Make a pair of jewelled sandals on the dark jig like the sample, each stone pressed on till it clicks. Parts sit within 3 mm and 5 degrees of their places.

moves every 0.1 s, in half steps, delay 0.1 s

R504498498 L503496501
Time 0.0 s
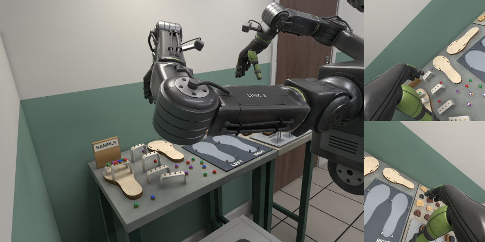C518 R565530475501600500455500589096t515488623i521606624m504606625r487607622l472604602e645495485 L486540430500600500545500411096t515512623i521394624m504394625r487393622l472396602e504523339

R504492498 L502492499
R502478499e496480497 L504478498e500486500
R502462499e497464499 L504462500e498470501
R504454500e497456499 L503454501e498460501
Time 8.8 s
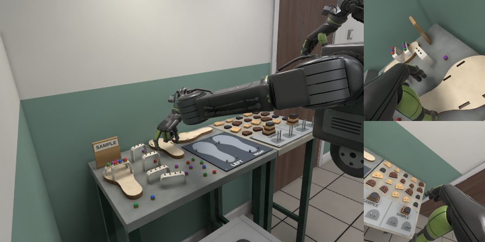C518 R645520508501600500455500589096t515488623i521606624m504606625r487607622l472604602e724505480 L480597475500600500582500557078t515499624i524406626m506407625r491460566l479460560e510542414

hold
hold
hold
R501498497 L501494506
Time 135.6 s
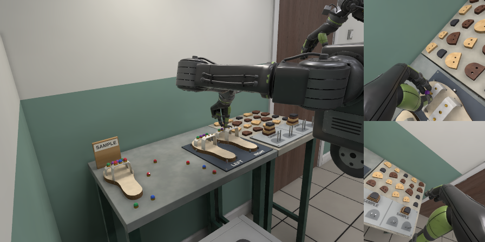C518 R645520508501600500455500589096t515488623i521606624m504606625r487607622l472604602e724505480 L545587504504600499530498405005t516464625i524444626m506443625r490459560l479460554e510519418

L502506499501502502500
L503514501
L503516501
L500512500
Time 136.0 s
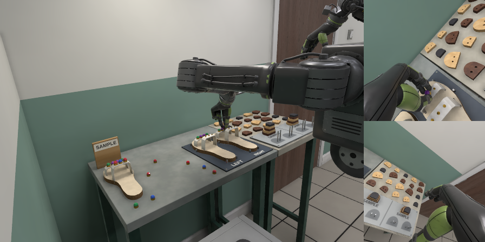C518 R645520508501600500455500589096t515488623i521606624m504606625r487607622l472604602e724505480 L546590505503600500529499404005t515464625i524444626m506443625r490459560l479460554e510521419

L499506498
hold
hold
L498498496t500497499i499502499m500501499
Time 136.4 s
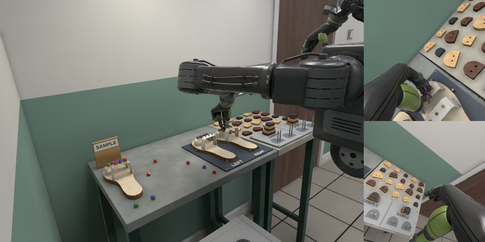C518 R645520508501600500455500589096t515488623i521606624m504606625r487607622l472604602e724505480 L545591505503600500529499404005t515464624i524444626m506444625r490459560l479460554e510521419

Lt500501500i500501500m500501500
L499496498t500502500i500498500m500498500
Lt500504500i500496500m500495500
L501494497t500505500i500492500m500494500r500500502l500500501
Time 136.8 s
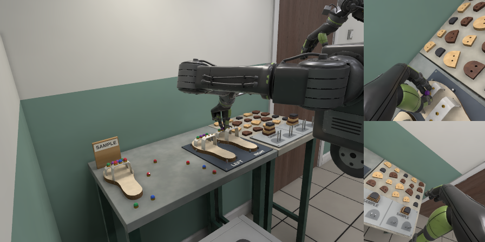C518 R645520508501600500455500589096t515488623i521606624m504606625r487607622l472604602e724505480 L545591505503600500529499404010t515467625i524442626m506442625r490459560l479460554e510521419

L499488498t500503500i500494500r500501503l500501502e500490500
L496480502t500501500i500497500m500498500r500502503l500501504e500488500
Re498504501 L495478507503500496500t500499500r500501503e498488501
L494488514503500494500
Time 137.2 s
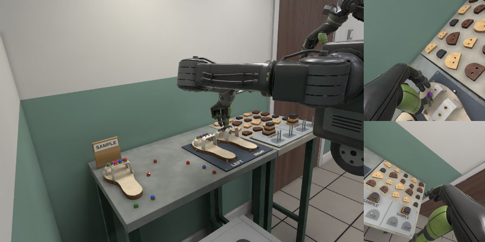C518 R645520508501600500455500589096t515488623i521606624m504606625r487607622l472604602e725505480 L545588506504600500529499404017t515470625i524437626m506437625r490461563l478461558e510519419

L491494518503500494500r500500502l501500502
L495496512502500495500r500500502
L499504503501500497500
L499512498r500499501
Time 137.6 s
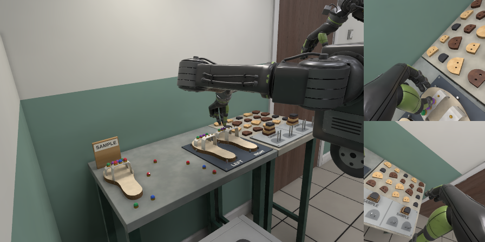C518 R645520508501600500455500589096t515488623i521606624m504606625r487607622l472604602e724505480 L544587509507600502529499404017t515469625i524437626m506437625r490460565l479461560e511520419

L500516496
L500520496
L498520496i500501499
L498522496
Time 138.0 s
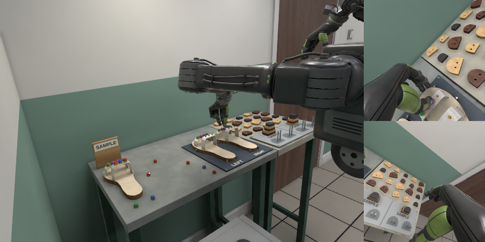C518 R646520507500600500455500589096t515488623i521606624m504606625r487607622l472604602e724505480 L544588509508600502529500404016t515468624i524437626m506437625r490460566l479461560e511521420

hold
hold
L496518497
L496500497
L498482496
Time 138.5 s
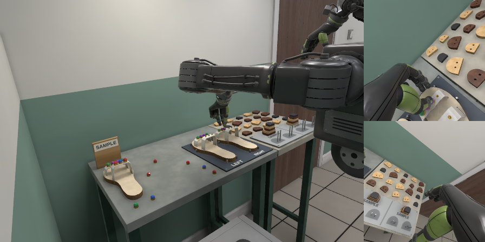C518 R645520507501600500455500589096t515488623i521606624m504606625r487607622l472604602e724505480 L544588509508600501529499404016t515468624i524438625m506437625r490460566l479461560e511521420

L499480498
L500488496
hold
hold
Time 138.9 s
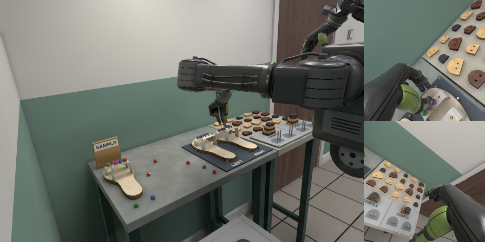C518 R645520508501600500455500589096t515488623i521606624m504606625r487607622l472604602e724505480 L544586509507600502529499404016t515469625i524438625m506437625r490460566l479461560e510519419

L499486498
L495476496
L488464481500494500500
L476458463500488500500e480474467
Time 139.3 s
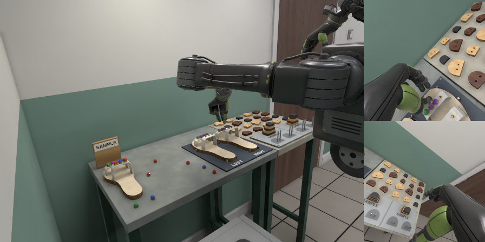C518 R645520508501600500455500589096t515488623i521606624m504606625r487607622l472604602e724505480 L543581507507600502531499405016t515469625i524438625m506437625r490460566l479461560e509517417

L458474438500480500500e470478448
L444494419498474501500e465492435
L438508408496470502500e466498427
L435508408496470502500
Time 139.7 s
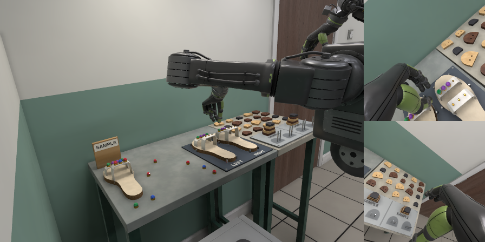C518 R645520507501600500455500589096t515488623i521606624m504606625r487607622l472604602e724505480 L532579491506600502548499412016t515469625i524438625m506437625r490460566l479461560e502514403

L436508409498470501500
L438508408498470501500
L438510408497470499500
L439510410497470499500e488506418
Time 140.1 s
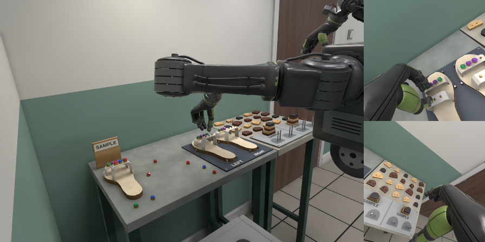C518 R645520507501600500455500589096t515488623i521606624m504606625r487607622l472604602e724505480 L518581471506600503567498426016t515469625i524438625m506437625r490460566l479461560e496517384

L439508410496470502500
L439508410496470502500
L438510408498470501500
L441508409498470501500
